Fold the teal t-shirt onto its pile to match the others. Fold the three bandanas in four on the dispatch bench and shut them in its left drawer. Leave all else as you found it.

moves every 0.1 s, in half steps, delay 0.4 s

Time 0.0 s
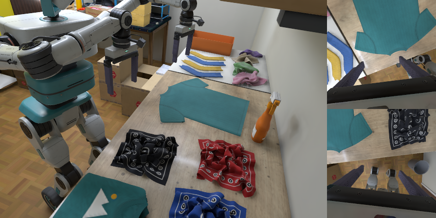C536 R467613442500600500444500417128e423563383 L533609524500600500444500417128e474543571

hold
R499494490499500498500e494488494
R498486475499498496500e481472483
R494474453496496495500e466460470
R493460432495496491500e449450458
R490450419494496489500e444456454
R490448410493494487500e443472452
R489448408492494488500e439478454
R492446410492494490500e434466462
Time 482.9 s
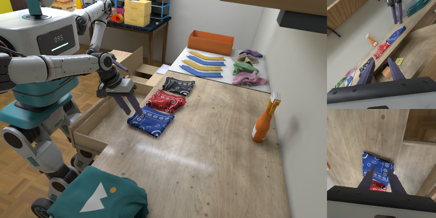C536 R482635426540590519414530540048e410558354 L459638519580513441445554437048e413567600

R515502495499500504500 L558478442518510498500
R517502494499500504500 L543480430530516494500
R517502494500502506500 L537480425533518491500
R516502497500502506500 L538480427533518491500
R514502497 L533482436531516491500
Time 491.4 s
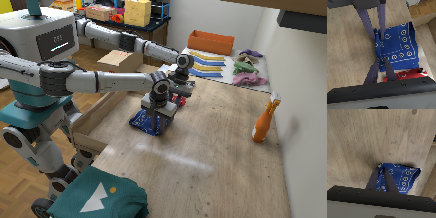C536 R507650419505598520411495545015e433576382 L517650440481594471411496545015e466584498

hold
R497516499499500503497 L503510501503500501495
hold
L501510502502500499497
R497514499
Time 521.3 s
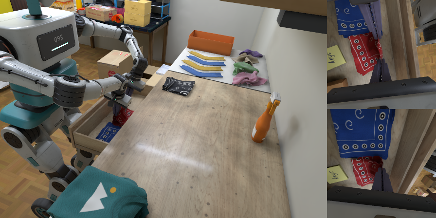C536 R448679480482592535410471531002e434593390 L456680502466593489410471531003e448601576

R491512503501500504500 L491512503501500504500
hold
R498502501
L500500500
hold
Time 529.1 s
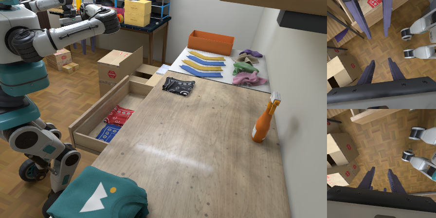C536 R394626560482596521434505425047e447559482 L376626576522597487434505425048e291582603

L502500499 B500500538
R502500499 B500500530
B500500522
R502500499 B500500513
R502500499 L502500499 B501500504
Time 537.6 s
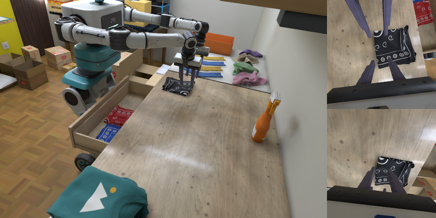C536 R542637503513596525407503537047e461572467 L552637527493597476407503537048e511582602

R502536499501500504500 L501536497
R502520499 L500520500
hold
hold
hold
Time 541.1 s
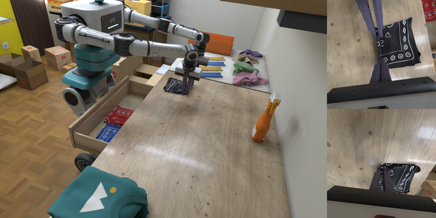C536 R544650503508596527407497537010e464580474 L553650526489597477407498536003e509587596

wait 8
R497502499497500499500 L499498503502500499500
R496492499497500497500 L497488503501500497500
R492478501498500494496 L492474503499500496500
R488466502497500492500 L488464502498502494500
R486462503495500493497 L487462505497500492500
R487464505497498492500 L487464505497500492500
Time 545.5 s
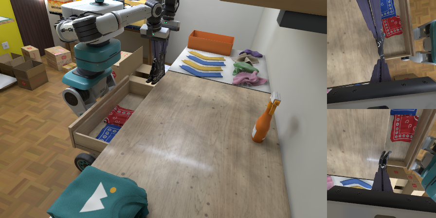C536 R498609513510595530406499534002e437557443 L506609535493599485406499534003e512568616

R448530508505500509500e475512483 L444532509507500508500
R452540508505500507500e477520483 L450542509506500506500
R458550508504500505500 L458550508506500504500
R462554507504500505500 L465554508504500505500
R466554506 L467554507504500505500
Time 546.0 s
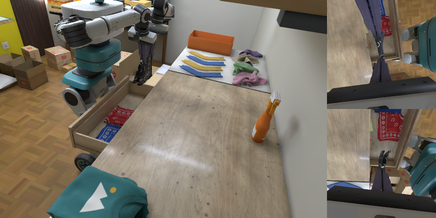C536 R480614515502593536406489533002e429561437 L488615538486599492406489534003e512570614

R468552507503500503500 L468554507
R472548506504500505500 L470548506503500503500
R476540504 L475542507503500503500
R480534503501500502500 L480534505503500503500
R482528502501500502500 L482528504
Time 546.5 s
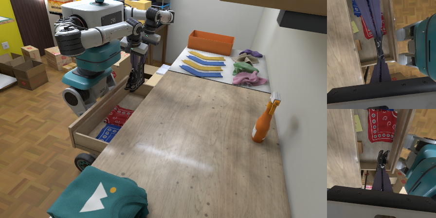C536 R470628517498592538407484533002e424567433 L477629540482598497407484533003e512577613

R486522503503500501500 L486522503
R490516501 L490518501501500502500
R494508500501500502500 L494510502e499498498
hold
R500500500
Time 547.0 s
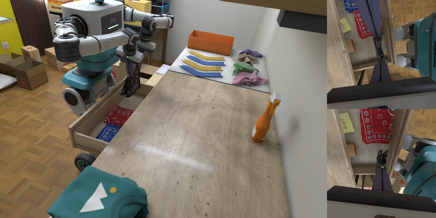C536 R464638518496591540407481532002e421573432 L471639541480598499407481533003e512584612

hold
hold
hold
hold
hold
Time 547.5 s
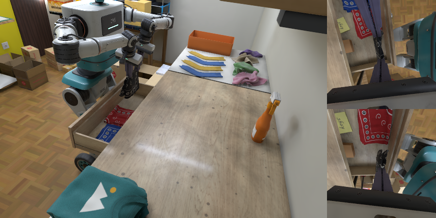C536 R463639518495591541407480532002e420574431 L470640542479598499408480533003e512584612

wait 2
R498506501499500498500 L498506501501500497500
R494512502 L494512502
R491518503499500496500 L491518503499500498500
R489524504499500496500e495504498 L489524504499500496500
R487530505499500496500e495504498 L487532505498500494500
R484534503498500494500 L484536503498500494500
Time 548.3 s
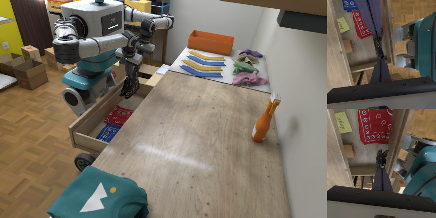C536 R463640519495591541407481532002e420574431 L470641542480598499407481532003e512584612

R487536505499500492500 L487538505497500492500
R492536503499500490500 L492536503497500492500
R502536499496500489500 L502536499496500489500
R513532495495500487500 L513534495495500485500
R519532493495500485500 L521530493495500485500
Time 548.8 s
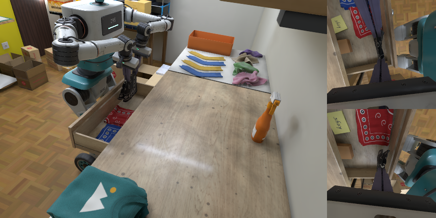C536 R459647520499592539407485533002e419576431 L467648543483599498407485533003e512587611

R525530491494500483500 L526530491495500485500
R528530490494500483500 L530532489494500483500
R530532489494500483500 L530532489494500483500
R530532489495500485500 L531532491494500483500
R530532489495500485500 L532532489494500483500
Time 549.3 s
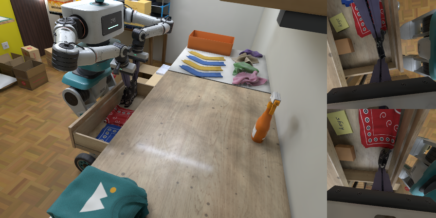C536 R461657519510593536406497533002e418580430 L469657542495600494406497533003e511590610

R531534487494500483500e503516503 L532534489495500485500
R533536486494502483500e506516504 L534536488495500485500
R532536489494502483500 L532536489494500483500
R530536489495500485500 L532536489494500483500
R530536489495500485500 L530538489495500485500
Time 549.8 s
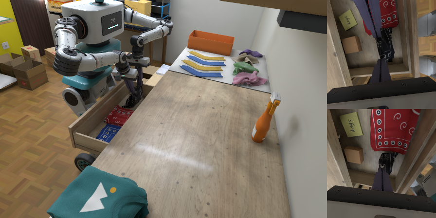C536 R469665517523592531406513532002e419585431 L477666539510599489407513533003e511593610

R530538489495500485500 L530536489495500485500
R528536490495500487500 L529536492495500487500
R524532490496500489500 L525534491494500489500
R520528491497500491500 L521530493495500493500
R515526495497500492500 L516524497498500494500
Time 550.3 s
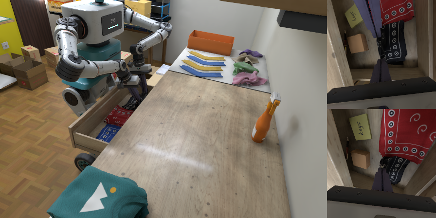C536 R477675513537589526409528532002e420592432 L486676536524596484410528532003e510598609

R511520496 L514518497498500494500
R509512497499500498500 L508514497
R506506498499500498500 L504506499
hold
hold
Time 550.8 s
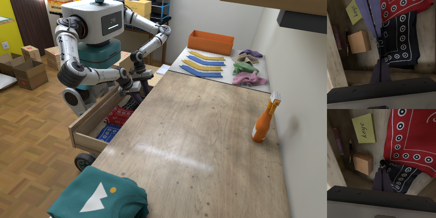C536 R484685511546586523413538530002e420599434 L492685534533592480413538531003e508603609

L500500500
R500500500500500500531 L500500500499500498531
hold
hold
hold
hold
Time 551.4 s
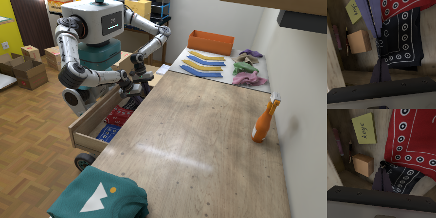C536 R485686511547585523413539530002e420600434 L493687534534592480413539531003e508603609

hold
hold
hold
hold
hold
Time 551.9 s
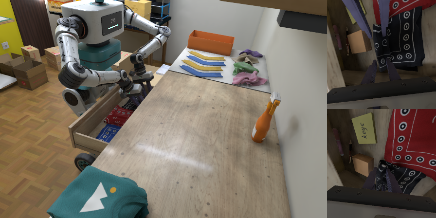C536 R485686511547585523413539530033e420600434 L493687534535592479413540530034e508603609

hold
L499500498
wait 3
R494484500 L494486502501500502500e502488495
R486470503501500502500 L488470502e506478494
R482458504 L484458503501500502500
R480454503501500502500e493472492 L482456504501500504500
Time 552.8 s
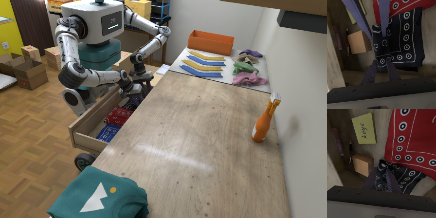C536 R485686511547585523413539530033e420600434 L493687533535592479413540530034e508604609

R484456502501502502500 L484458503
R486466503 L486466503
R492480503501500502500 L492480501
hold
L500500500
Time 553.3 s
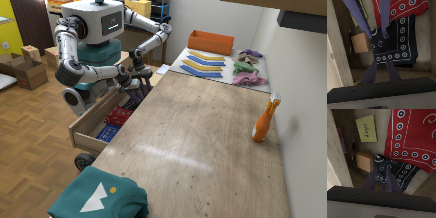C536 R481678511546586523413538530033e418595432 L490679534533592480413538531034e509599608

hold
R497498499 L500498500501500502500
R495488493499500503500 L498484501501500504500
R493472486498500507500 L497466503502500506500
R488456477498502511500 L493446505503500509500
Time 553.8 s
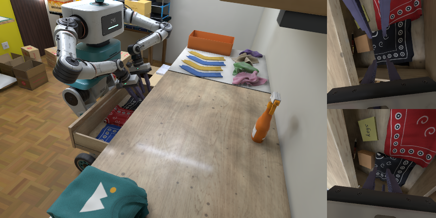C536 R480673512545586523413537531033e417593431 L488674534532592480412537531034e510597607

R482444468498502513500 L493432505505500513500
R481438464498502513500 L498426507505500515500
R482438460496502514500e471450489 L505428513505500513500
R484444455492502513500 L518434521503500514500
R486452448490504514500 L528440526499500515500
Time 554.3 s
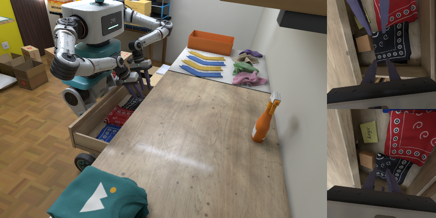C536 R478667509541588522411533531033e415588430 L487667535528594482411533531034e511593609

R490462440488504513500 L536444530499500515500
R492468435487504511500 L537446532498502513500
R493474445489504510500 L530458525498502511500
R497482461490502508500 L523470517498500507500
R498492477 L514486510
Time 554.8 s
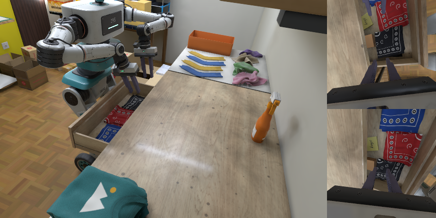C536 R473651497530594517408524532033e407576427 L490648539515598484407519532034e512583618

R499498492 L503496503
hold
L500500500
L500500500501500502500
L500500500
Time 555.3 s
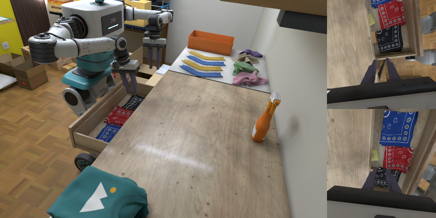C536 R472645484523597508407520532033e402573427 L497638545506598482406512533034e511579630

B497500500
B488500500
B475500500
B462500500
B452500499
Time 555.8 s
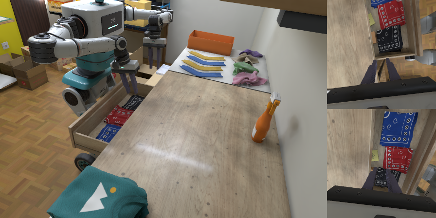C536 R472645484523597508407520532033e402573427 L497638545506598482406511533034e511579630

B445500499
B440500500
B437500500
B438500499
B442500499
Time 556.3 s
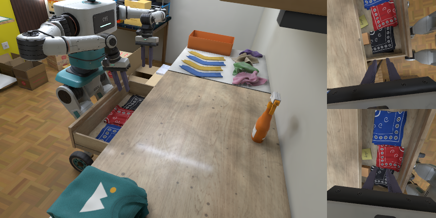C536 R457645489523597508407520532033e388573432 L483638551505598482406511533034e497579635

B448500500
B457500500
B468500499
B481500499
hold
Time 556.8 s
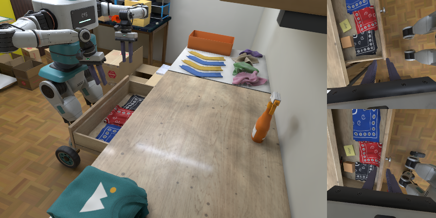C536 R426645501524597507408520532033e356573444 L451638562506598482406511533034e466579646

hold
hold
hold
hold
hold
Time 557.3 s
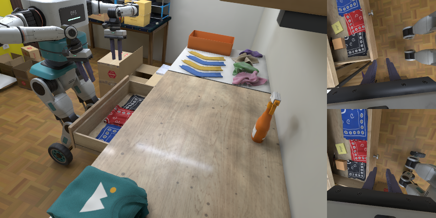C536 R411645506524597507408520533033e342573449 L437637567506598482406512533034e452579652

R500504500500500500466
R501518497497500499500
R504536494495500498500
R507556491494502496500
R509572488492502496500
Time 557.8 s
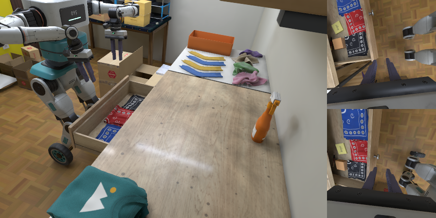C536 R412645506523597507408520533033e342573449 L438638567505598482406511533034e452579651

R509578488492502496500
R511578490492502494500
R516576490492500490500e518530504
R518572491494500489500e516526503
R517558494496500489500
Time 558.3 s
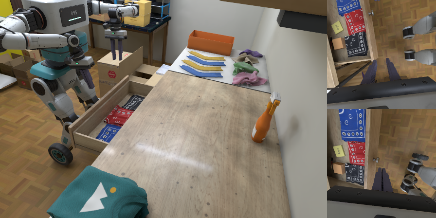C536 R413657504525597503408523532000e345577449 L438638567505598482406511533034e452579651

R513544495497500491500
R508524497
hold
hold
hold
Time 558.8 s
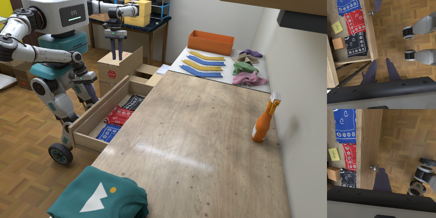C536 R417677502533594497411532531000e350585450 L438638567505598482406511533034e452579651

hold
hold
R501500497
hold
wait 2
R504500499
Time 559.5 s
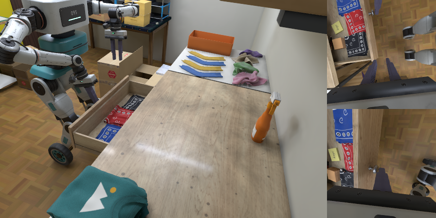C536 R418680501535594496411534531000e351587451 L438638567505598482406511533034e452579651

R509500497499500498500
R517500494499500496500
R523500492498500494500
R534500488497500492500
R547500483497500491500
R557500480496498489500
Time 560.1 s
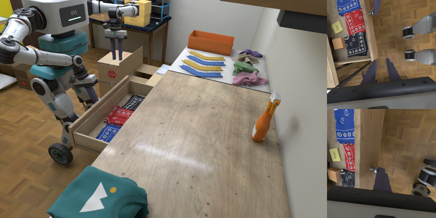C536 R420680501535593496411535531000e351587451 L438638567505598482406511533034e452579652

R558500479495498487500
R560500479495500487500
R562500478495500487500e521500505
R564500477495498485500
R566500477495498485500
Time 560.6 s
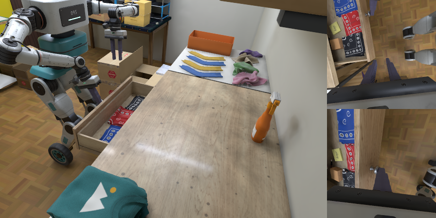C536 R426680499539592495413539530000e353588451 L437638567506598482406511533034e452579651

R564500477495500487500
R564500477495500487500
R563500476495498487500
R562500476495498487500
R562500476495500487500
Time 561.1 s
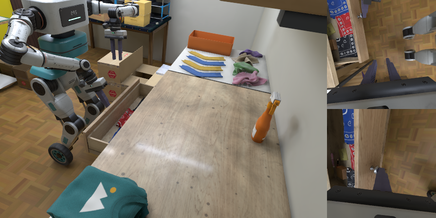C536 R439680494548588492417548529000e357589453 L437638567506598482406511533034e452579651

R562500476495500487500
R563500476495500487500e523506511
R562500476495500487500e523504511
R562500476496500489500
R562500476496500489500
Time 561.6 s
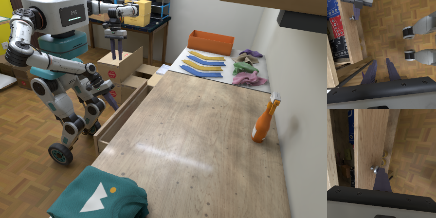C536 R452680490555583489422556527000e362591455 L437638567506598482406511533034e452579651

R560500477496500489500
R558500478496500489500
R556500478496500489500
R554500479497500491500
R550500480497500492500
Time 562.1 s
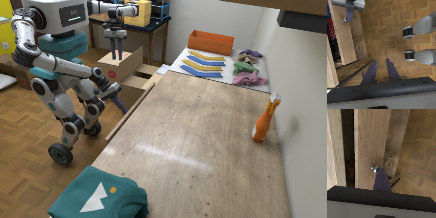C536 R465680485562577487427563526000e367593458 L437638567506598482406511533034e452579651

R545500482497500492500
R538500482497498492500
R535498484497498492500
R529498486
R526498489
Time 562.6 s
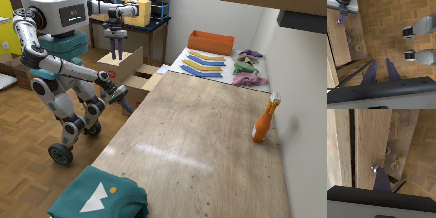C536 R476681482567573485431568525000e372596461 L437638567506598482406511533034e452579651

R519498489497502497500
hold
R512498492499500496500
hold
hold
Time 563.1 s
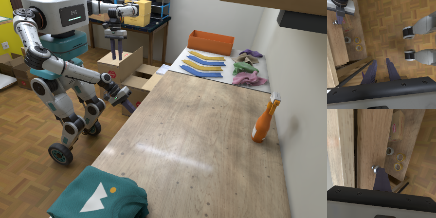C536 R481681480569571485433571523000e374597463 L437638567506598482406511533034e452579651

hold
R516498490
R521498488
R523498488e515494507
R523498488
R523498488
R523498488
